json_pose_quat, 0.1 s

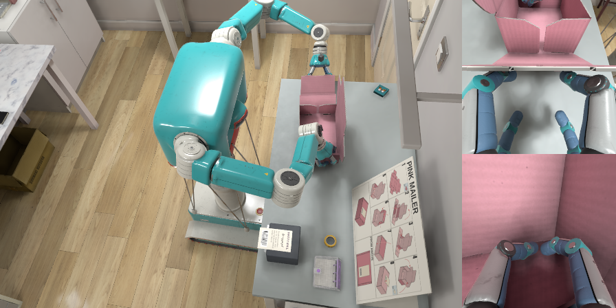R 486 -27 831, 39 7 -92, 73 -63 26, 11, tips 0 -11 121, 12 0 118, 0 13 122, -14 0 118. L 410 309 888, 9 -75 -65, -65 -54 53, 72, tips 0 43 123, 46 0 123, 0 -42 123, -42 0 123. Base. Camera 425 -821 2160, -21 49 -85, 97 21 -12
{"right": {"position": [0.486, -0.027, 0.831], "rotation": [0.054, 0.880, 0.428, 0.197], "gripper": 0.011, "thumb": [0.000, -0.011, 0.121], "index": [0.012, 0.000, 0.118], "middle": [0.000, 0.013, 0.122], "ring": [-0.014, 0.000, 0.118]}, "left": {"position": [0.410, 0.309, 0.888], "rotation": [0.374, 0.858, -0.300, 0.182], "gripper": 0.072, "thumb": [0.000, 0.043, 0.123], "index": [0.046, 0.000, 0.123], "middle": [0.000, -0.042, 0.123], "ring": [-0.042, 0.000, 0.123]}, "base": [0.000, 0.000, 0.000]}

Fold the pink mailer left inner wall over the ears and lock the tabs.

{"right": {"rotation": [0.056, 0.880, 0.430, 0.197], "gripper": 0.000, "thumb": [0.000, 0.005, 0.112], "index": [-0.005, 0.003, 0.107], "middle": [0.000, -0.014, 0.103], "ring": [0.003, 0.003, 0.107]}, "left": {"position": [0.411, 0.297, 0.896], "rotation": [0.363, 0.864, -0.302, 0.176], "gripper": 0.079, "thumb": [0.000, 0.046, 0.123], "index": [0.052, 0.000, 0.122], "middle": [0.000, -0.046, 0.123], "ring": [-0.046, 0.000, 0.123]}}
